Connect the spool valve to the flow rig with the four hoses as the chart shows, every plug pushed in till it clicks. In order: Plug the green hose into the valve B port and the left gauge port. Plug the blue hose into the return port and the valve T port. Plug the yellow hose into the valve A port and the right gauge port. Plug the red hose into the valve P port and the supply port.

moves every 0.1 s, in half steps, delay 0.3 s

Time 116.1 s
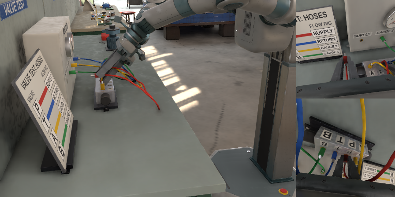C522 R445611570437570468545500411015e509542671 L448589530430571489485500599015e559512490

R503518506503500494500
R502504504501500496500
R502492504501500499500
R502490504
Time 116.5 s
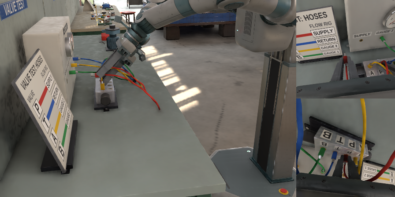C522 R445611570436570468545500411015e509541671 L448589530430571489485500599015e558512490

hold
hold
hold
hold
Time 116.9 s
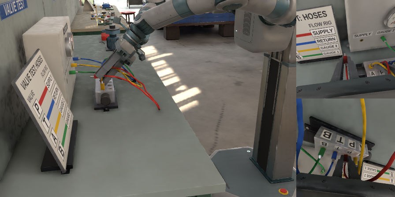C522 R445611570437571468545500411015e509541671 L447590530430571489485500599015e559512490

hold
R502494504499500501521
R502496504 L503496506
R503500503 L499498513
R504504501 L492500526
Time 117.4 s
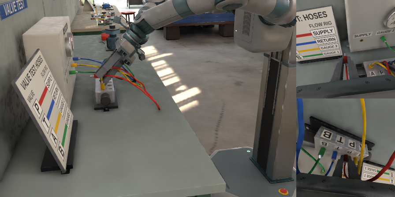C522 R445611570437571468545500411015e509540672 L448590530430571489485500599015e559512489

R510494504 L484502540e471498533
R519482509 L478500556
R530464518 L471500572
R539452526e499464527 L466500583
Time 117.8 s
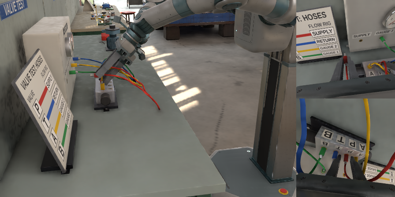C522 R445610570437570468545499411036e509541672 L447589532430571489485500599015e558512490

R549436535 L460508583
R554422545 L454516575
R555408555 L448526558
R556402561 L443532543
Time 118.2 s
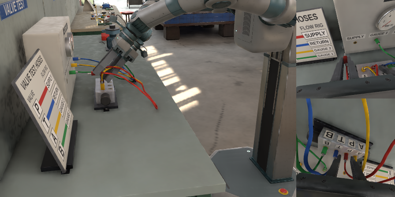C522 R449606572437570467545499411036e508538675 L443590541430571489485500599015e552511498

R556398563e510430565 L446538526
R554398565e515426563 L449538513
R551404562 L459534503
R547414555 L469526498
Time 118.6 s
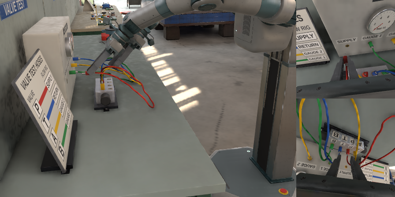C522 R458591581436570467545499411036e509526687 L433594552431571489485501599015e542516511

R538430544501500499500
R529448533
R519468521 L499500501
hold
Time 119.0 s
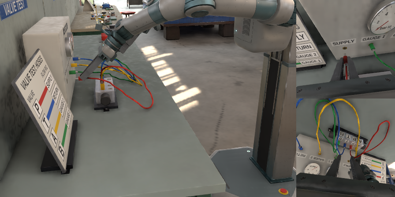C522 R466577590436570467545499411036e512515697 L426600552431571489485500599015e539521515

R503492506
hold
hold
hold
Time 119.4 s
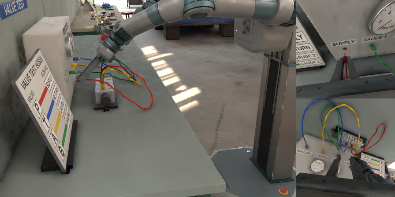C522 R468572594437570468545500411036e513513700 L425601552430571489485500599015e539521515

hold
hold
R503498500 L503498500
L504498498
R504498498
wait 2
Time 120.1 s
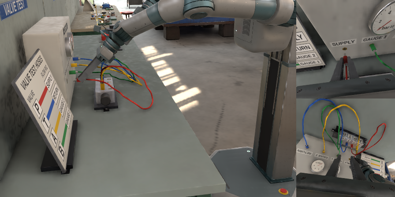C522 R468571594437571468545500411036e513513700 L425601552430571489485500599015e539521515

hold
hold
L492498503
L482500502
L473500502
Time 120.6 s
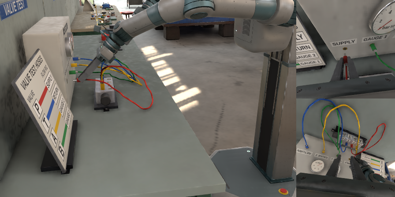C522 R468571594437571468545500411036e513513699 L426601552430571489485500599015e539521515

R501500501 L470498499
L474496498
L479496496
L482498499
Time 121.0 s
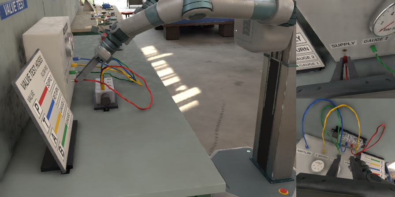C522 R468571594437571468545500411036e513513699 L422601552431571489485500599015e538522517

L480498498
L476498496500500503500
L466498495500500506500
L456498491500500508500
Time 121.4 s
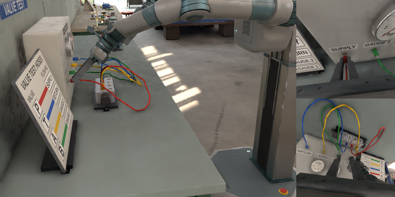C522 R468572594437571468545500411036e513513699 L418601552431571489485501599015e536524520

L453500491499500510500
L453500491
L459500491
L477498495499500507500
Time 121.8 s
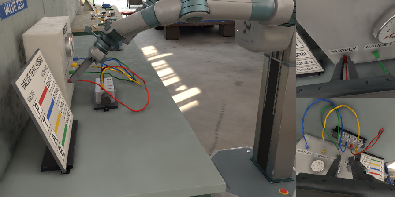C522 R469571593437570468545500411036e513513699 L416601551431571489485500599015e535526522

L491498497499500504500
L501496499500500503500
L508496500500500500500
hold
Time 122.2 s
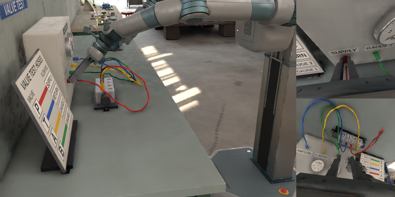C522 R469571593437570468545500411036e513513699 L415601551430571489485500599015e534527523

L507496501
L506496503
hold
hold
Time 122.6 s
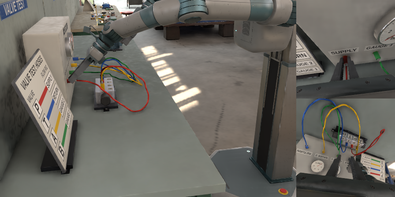C522 R468572594437571468545500411036e513513700 L415601551430571489485500599015e535525521

L503496503500500500540
L501498501500500500540
L501498501499500501536
L503496500
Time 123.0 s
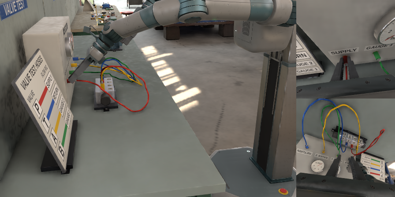C522 R468572594437571468545500411036e513513700 L416601551430571489485500599024e535525521

L511488503
L523476502500500500500
L538458500e515464478
L554444496e524450465
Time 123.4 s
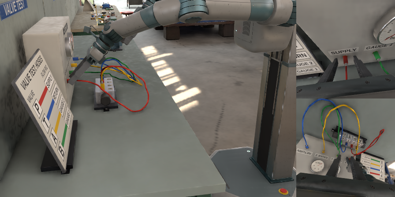C522 R468572594437571468545500411036e513513700 L416601551430571489485501599060e535526521

L569428485
L578414472
L584406458
L585402451
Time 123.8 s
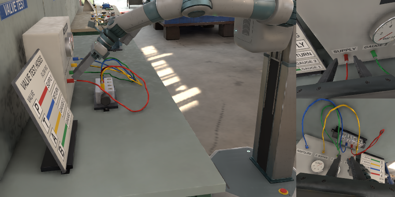C522 R468572594437571468545500411036e513513700 L421595551430570489485500599060e538520518

L582404448
L576412451
L563428460
L547446470
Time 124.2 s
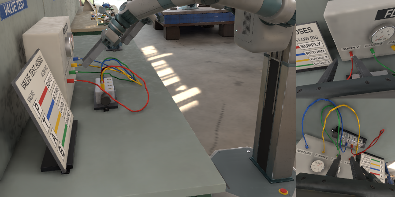C522 R468572593437571468545500411036e513513700 L435578544430570489485500599060e550507503

L531466482
hold
hold
hold
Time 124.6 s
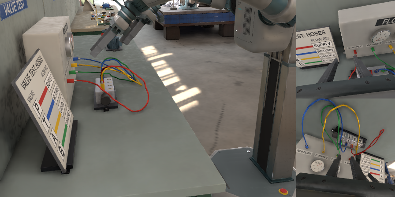C522 R468572593437571468545500411036e513513700 L444569538430571489485500599060e558501496

hold
hold
hold
hold
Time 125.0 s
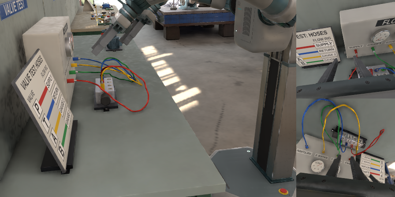C522 R468572593437571468545500411036e513513699 L445568538430571489485500599060e558501495

hold
hold
hold
hold
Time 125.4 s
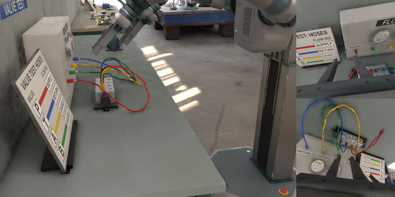C522 R468572593437571468545500411036e513513699 L445568538430571489485500599060e558501495

hold
hold
hold
hold
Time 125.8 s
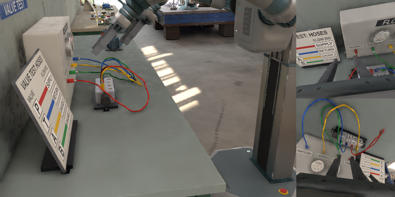C522 R468572593437571468545500411036e513513699 L445568538430571489485500599060e558501495

done
